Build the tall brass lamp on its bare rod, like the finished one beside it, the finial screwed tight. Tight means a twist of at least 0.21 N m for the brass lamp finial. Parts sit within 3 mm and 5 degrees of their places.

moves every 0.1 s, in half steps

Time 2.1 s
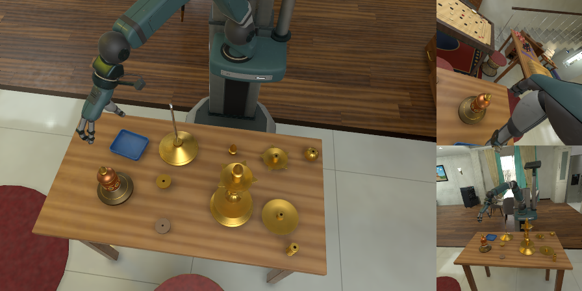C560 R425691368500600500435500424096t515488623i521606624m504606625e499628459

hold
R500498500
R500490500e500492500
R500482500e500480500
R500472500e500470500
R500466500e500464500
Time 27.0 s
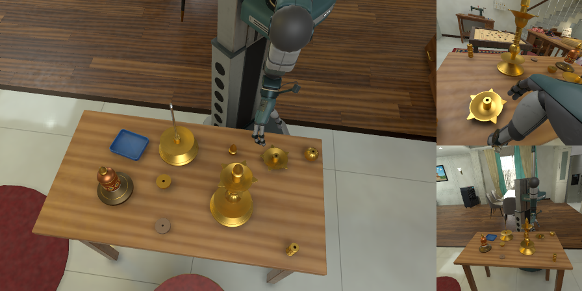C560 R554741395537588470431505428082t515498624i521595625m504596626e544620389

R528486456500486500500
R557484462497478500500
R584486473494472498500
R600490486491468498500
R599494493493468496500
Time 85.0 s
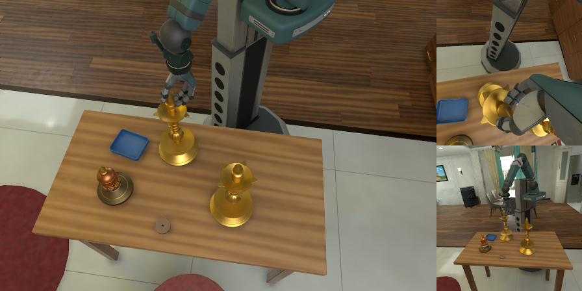C560 R470687391446580473571560535031t515524624i521569625m504571625e524566436

R505500491500582500500t502517496i499490498
R503500487500602500500
R501500486499612502500
R499500486499616502500
R496500486499618502500
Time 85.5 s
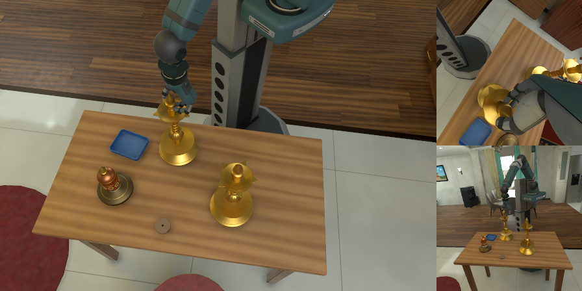C560 R470687390447580528571560463030t515524624i521569625m504571626e522570432

R493500486499618502500
R490500490499618502500
R489500491499618502500
R487500494500618500500
R485500496500618500500
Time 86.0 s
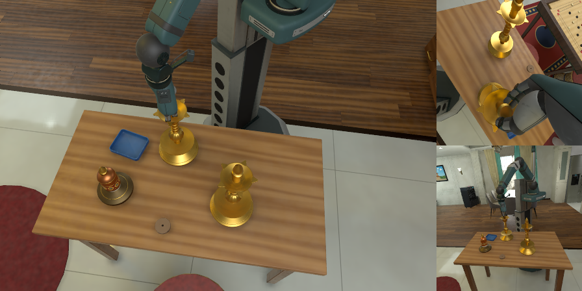C560 R470687389498580560503560420030t516524624i521569625m504571626e517574429

R486500499500618500500
R486500504500618500500
R488500505500618500500
R488500508500618500500
R491500511500618500500
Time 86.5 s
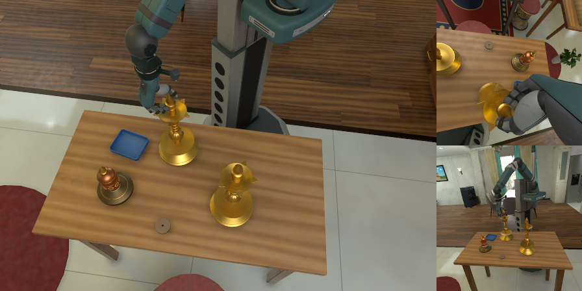C560 R468687389551580531432560458030t515524624i521569625m504571626e513574433

R493500512500618500500
R496500515500618500500
R499500514501618498500
R501500514501618498500
R507500514501618498500
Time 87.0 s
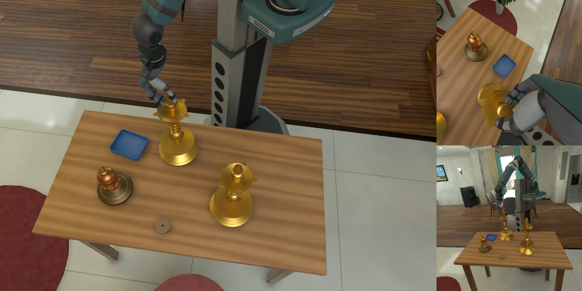C560 R468688390555580476426560531030t515524624i521569625m504571626e515570438

R508500512501618498500
R511500509501618498500
R512500507501618498500
R515500504500618500500
R516500503500616500500
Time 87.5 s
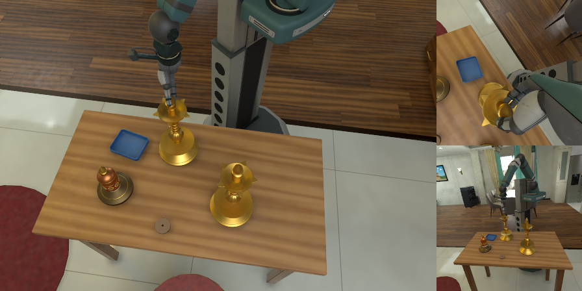C560 R469687391500580440500560580030t515524624i521569625m504571626e520566440

R514500499500608500500
R513500497500596500500
R510500498500572500500
R505500497500546500500
R504500498500522500500
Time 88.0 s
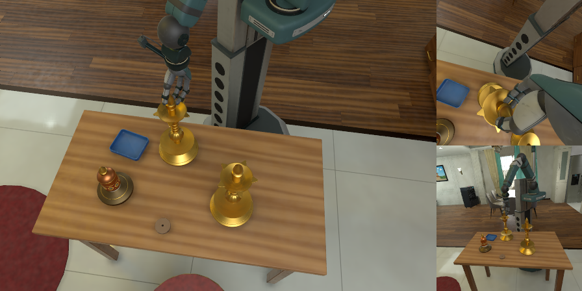C560 R469688391464580452548560564030t516524624i521569625m504571626e523565438

hold
hold
Rt500513497i500493498m501494498
R500500500499496502500t500504499i500498499m500498499
R500498500499484502500t500499500i500501500m500501500
R497498500500468500500t500497500i500503500m500504500
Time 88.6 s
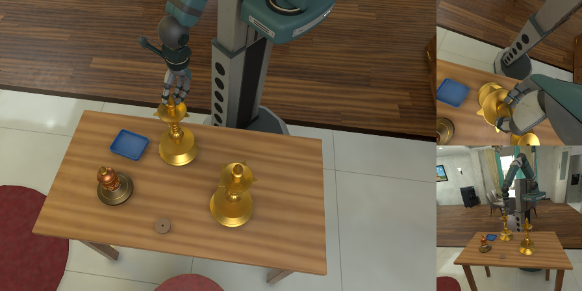C560 R470687391466580450545560566033t517523624i521570625m504571626e523565438

R493500502500442500500t499495500i500505500m500506500
R490500502499418502500t499494500i500506500
R486500501499398502500i499506501
R486500499500388500500t499498500i500503501
R488500495500382500500i499500500
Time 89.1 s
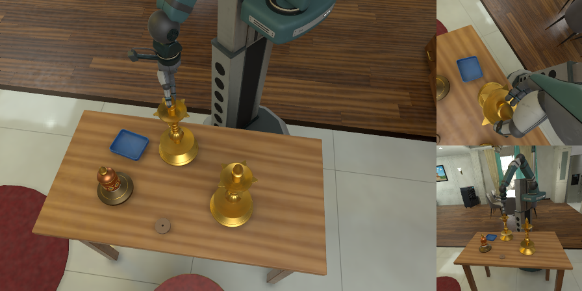C560 R469688390513580441482560578045t515517624i521578626m504577626e520566440

R488500493500380500500i500498500
R489500491500380500500m500499500
R492500491500382500500
R495500488500382500500
R499500486499382502500
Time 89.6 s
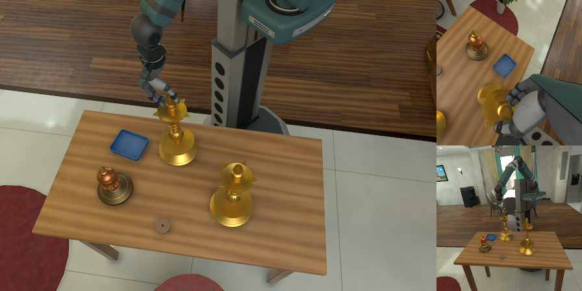C560 R468688389558580483424560522044t515517624i521576626m504576626e515571437

R501500486499382502500
R503500487500382500500
R506500487500382500500
R509500489500382500500
R512498492500382500500
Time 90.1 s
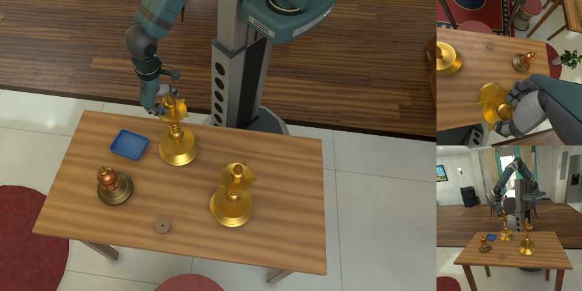C560 R469688388547580537437560450044t515517624i521576626m504576626e513575432

R515500494500382500500
R514500496500382500500
R514500499500382500500
R513500503500382500500
R513500506500380500500
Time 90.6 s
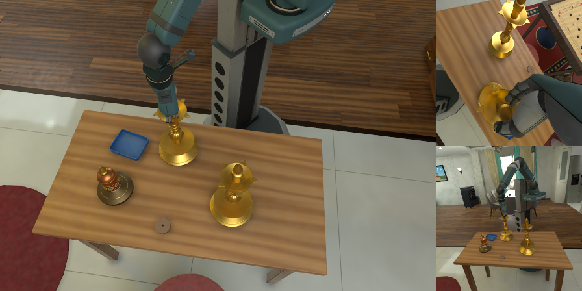C560 R470688389484580558521560423044t515517624i521576626m504576626e517574430

R512498507500380500500
R510500510500382500500
R508500512500382500500
R504500514501382498500
R501500514501382498500
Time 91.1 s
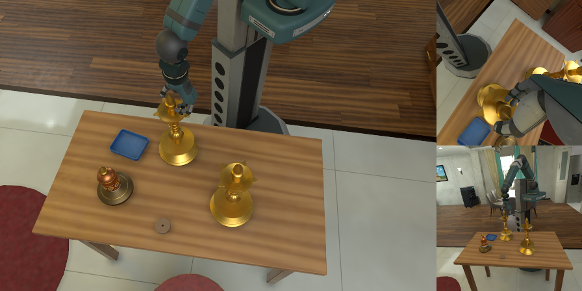C560 R470688390442580514578560481044t515517624i521576626m504576626e522569432

R499500514500384500500
R497500513500390500500
R497500510500402500500
R496500507500428500500
R497500503500454500500
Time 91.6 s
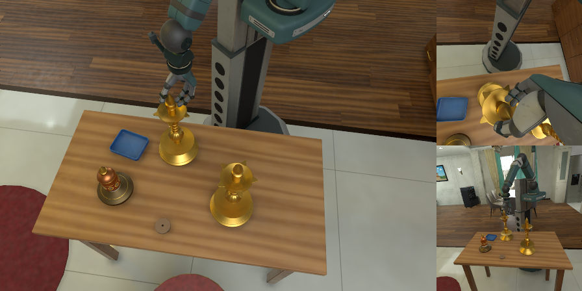C560 R470688391448580469568560541044t515517624i521576626m504576626e524566436

R499500502500478500500
hold
hold
Rt500505500i500494500m500494500
hold
R500500500500502500500t500505500i500493500m500494500
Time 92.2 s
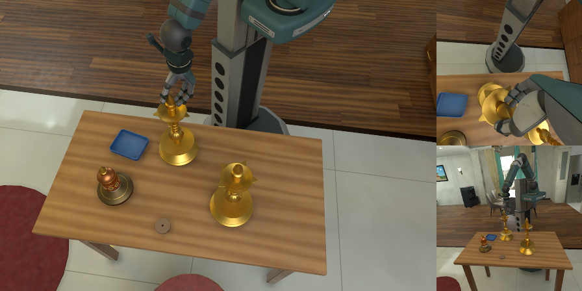C560 R470688391452580464564560548037t515520624i521572626m504572626e524566437

R500500500500504500500t500504500i500498500m500494500
R498500499500504500500t500500499i500497500m500499500
R500500497500506500500t501507498i500493498m500497498
R500500497500516500500t501514497i500489497m501495497
R501500496500530500500t502518496i499486496m501493497
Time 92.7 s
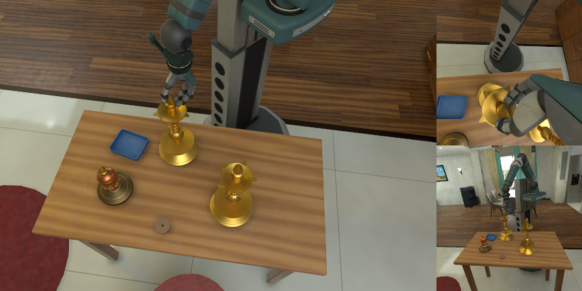C560 R470688391450580467567560544032t515522624i522569626m504571625e523566436

R504498493500556500500i499488497m501492498
R505498491500582500500
R503498487499602502500i499488497
R501500486499614502500m500491497
R499500486499618502500
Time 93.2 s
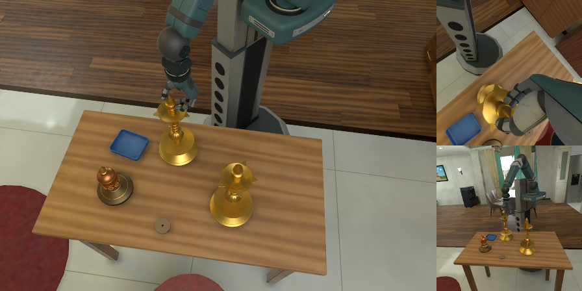C560 R470688390441580510579560487031t515523624i522569625m504571626e522569432

R495500488500618500500
R493498489499618502500
R490498490499618502500
R488498493499618502500
R488498495500618500500
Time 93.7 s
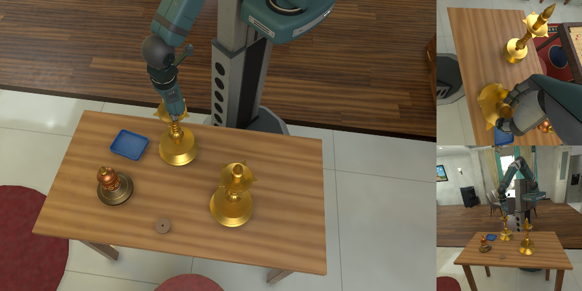C560 R470688389480580557527560425031t515523624i521569625m504571626e518574429

R487498500500618500500
R486498501499618502500
R488498505500618500500
R489498507500618500500
R491500508500618500500
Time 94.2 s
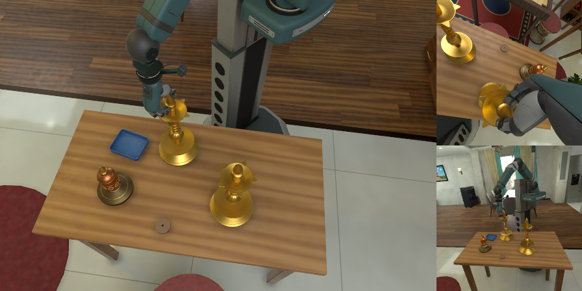C560 R469688388539580546448560439031t515523624i521569625m503571626e513575432

R493498512500618500500
R494498513501618498500
R497500513501618498500
R501500514500618500500
R504500514500618500500
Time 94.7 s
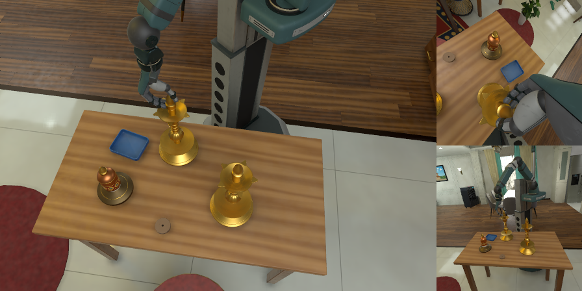C560 R468688390559580488421560515031t515523624i521569625m503571626e514571437

R507500514501618498500
R510500510501618498500
R511500509501618498500
R513500506501618498500
R515500504501618498500
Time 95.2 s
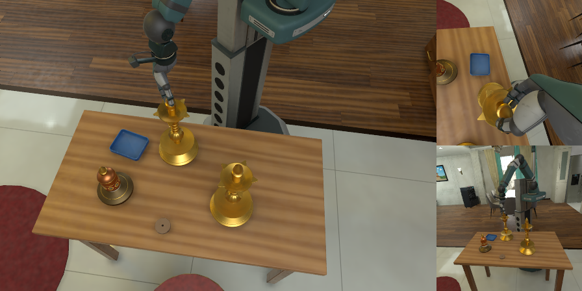C560 R468688391519580443475560576031t515523624i521569625m503571626e519567440

R514500501500616500500
R514500499500608500500
R511500496500596500500
R508500496500572500500
R505498497500546500500
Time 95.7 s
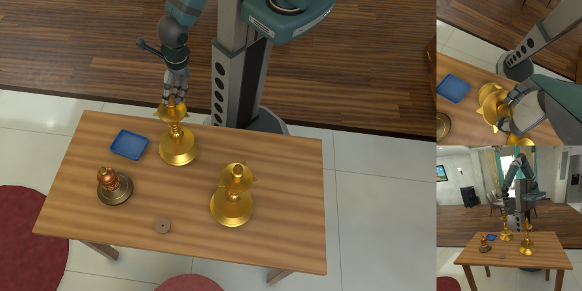C560 R470688391468580449543560567031t515523624i521569625m503570626e523566438

R503498497500522500500
R501500498499508502500
hold
hold
R498498499500498500500t502513498i499491498m501493498
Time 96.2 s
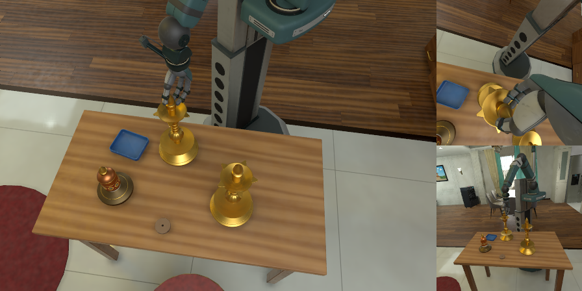C560 R470688391463580453550560563031t515523624i521569625m503570626e523566438

R498498499500496500500t501504499i500497499m500498499
R497500500499486502500t500499500i500501500m500501500
R496500502499470502500t500496500i500503500m500503500
R493500502499442502500t499495500i500505500m500505500
R490500502500418500500t499494500i500507500m500505500
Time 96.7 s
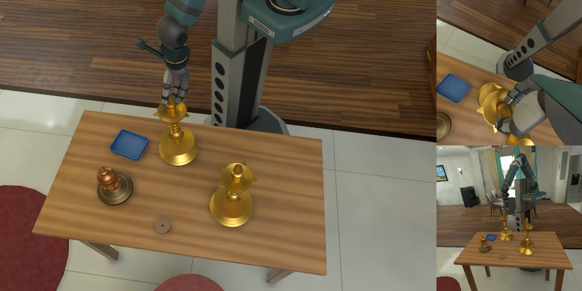C560 R469688391474580446534560572037t515520624i522572626m503573626e522566439

R489500501500398500500t500497500
R487500500500388500500i500502500
R487500497500382500500m501500500
R488500493500380500500
R490500490500382500500
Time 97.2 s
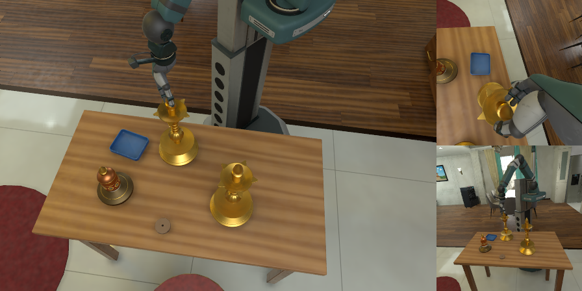C560 R468688390531580449459560568044t515517624i522577626m504576626e518568439

R493500489500382500500
R495500488500382500500
R497500487499382502500
R500500487499382502500
R503500487500382500500
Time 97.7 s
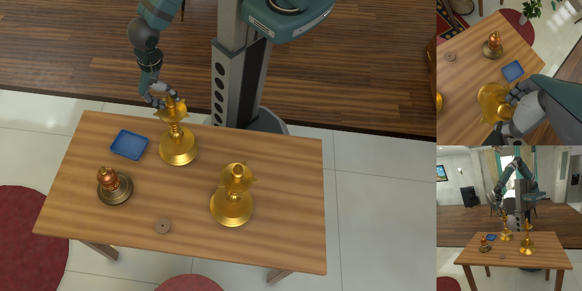C560 R468688389560580502420560498044t515517624i522577626m504576626e513573436

R507500488500380500500
R510500488500380500500
R510498490500382500500
R512500495500382500500
R513500497500382500500
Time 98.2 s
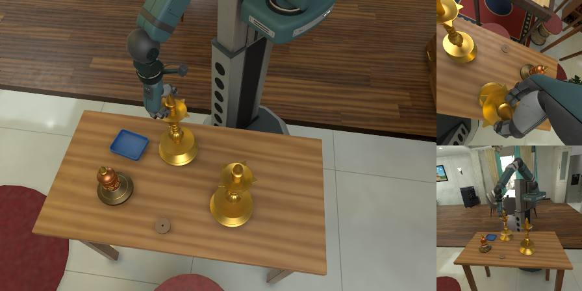C560 R469688388527580554463560429044t515517624i522577626m504576626e514575431

R516500500500382500500
R514500501500382500500
R515500504500382500500
R512498507500382500500
R510498510500382500500
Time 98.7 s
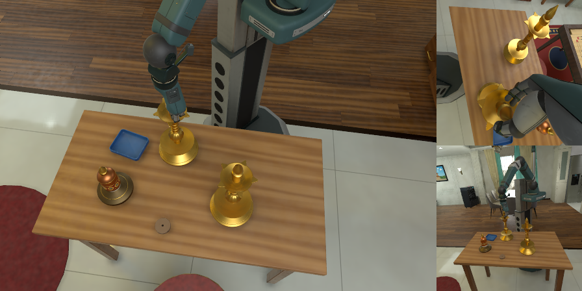C560 R470688389467580550544560433044t515517624i522577626m504576626e519572430

R507500514500382500500
R504500514501382498500
R501500514501382498500
R500500513500382500500
R497500513500390500500
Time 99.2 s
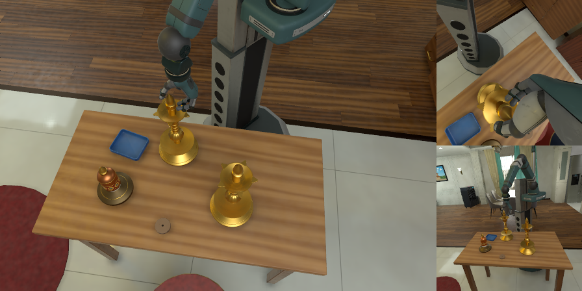C560 R470688390440580496580560505044t515517624i522577626m504576626e523568434

R497500510500402500500
R496500507500428500500
R497500503500454500500
R499500502500478500500
hold
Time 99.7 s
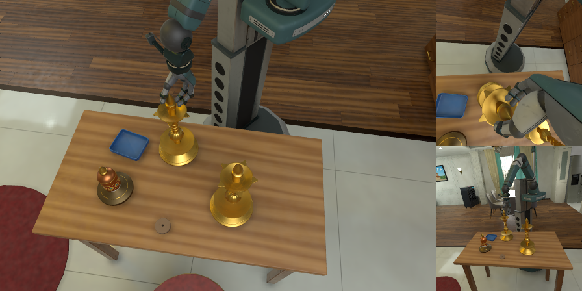C560 R470688391452580464564560548044t515517624i522577626m504576626e523566437

hold
Rt500505501i499495500m500494500
hold
R500500500500502500500i500495500m500494500
R500500500500504500500t500505500i500495500m500494500
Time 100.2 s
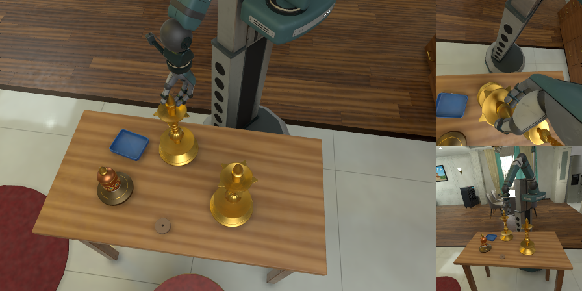C560 R470688391451580464564560547035t515521625i521572626m504571626e523566437

R500500500500504500500t500503500i500494500m500499500
R498500499500506500500t500503499i500499500m500498499
R500500497500516500500t500509498i500496499m500496498
R501500496500530500500t501516496i500491497m500493497
R502500494500556500500
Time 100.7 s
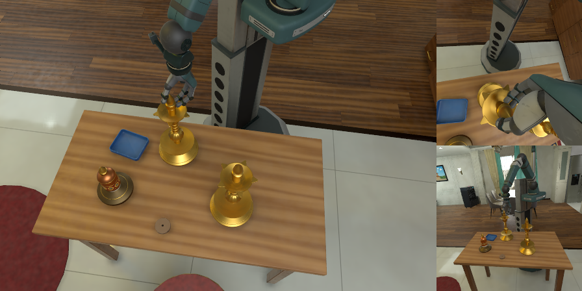C560 R470688391446580473571560536031t514524624i521570625m504571626e523566436

R505500491500582500500t502516496i499491497m500492497
R505500488500602500500t503517496i499490498
R501500486499614502500t503518495m500491497
R499500486499618502500
R496500486499618502500
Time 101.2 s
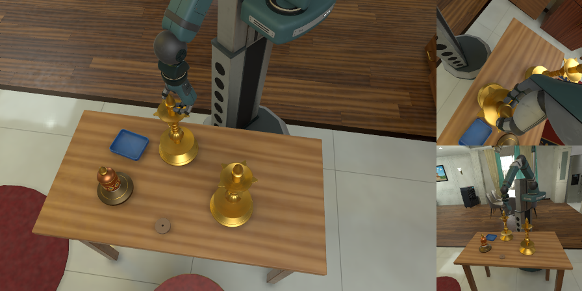C560 R470688390447580528571560463030t514524624i521569625m504571626e521570431

R493500486499618502500
R490500490499618502500
R488500493499618502500
R488500495500618500500
R487500497500618500500
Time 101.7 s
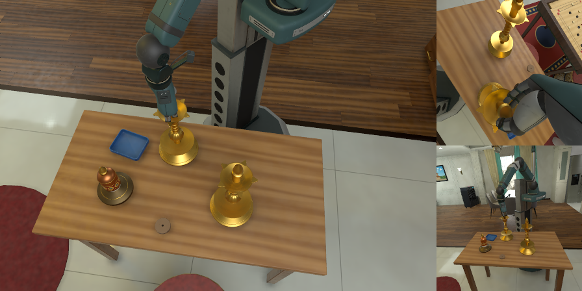C560 R470688389499580560502560420030t514524624i521569625m504571626e516574429

R486500501500618500500
R486500504500618500500
R486500507500618500500
R490500510500618500500
R491500511500618500500t504517496
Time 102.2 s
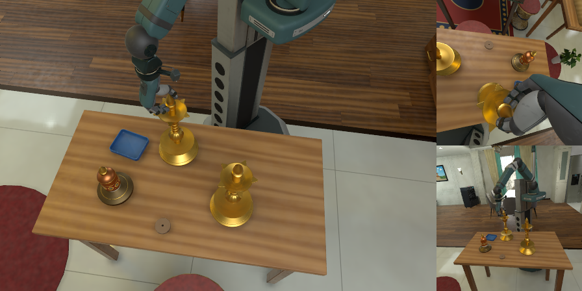C560 R468688389551580531431560458030t515524624i521569625m504571626e513575433

R494500513501618498500
R496500515501618498500
R500500513501618498500
R504500514501618498500
R505500512501618498500
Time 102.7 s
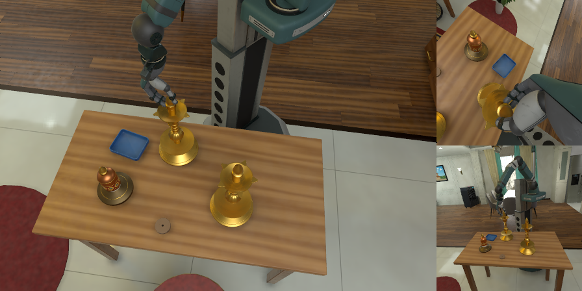C560 R468688390552580470430560539030t516524624i521569625m503571626e515570438

R508500512501618498500
R510500510501618498500
R512500507501618498500
R513500506501618498500
R514500501500616500500
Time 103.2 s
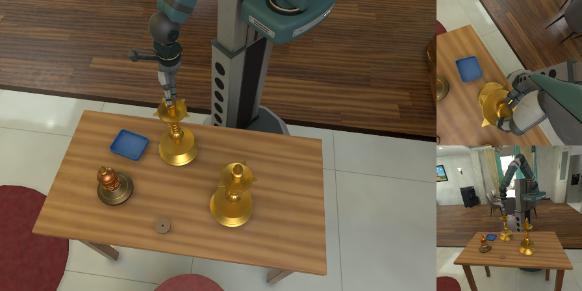C560 R469688391500580440500560580030t516524624i521569625m503571626e520566440

R513500500500610500500
R511500499500598500500
R508500496500572500500
R504500498500546500500
R503500500500522500500
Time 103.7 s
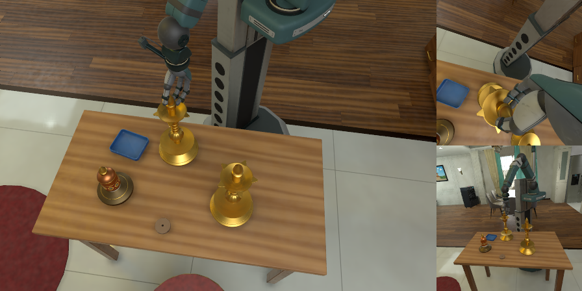C560 R469688391464580452548560564030t516524624i521569625m503571626e523566438

hold
Rt502518495i499490497
hold
Rt501513497i499493498m501494498
Rt500505499i500498499m500498499
R500498500499496502500t500499500i500501500m500501500
R499498502499484502500t500497500i500503500m500504500
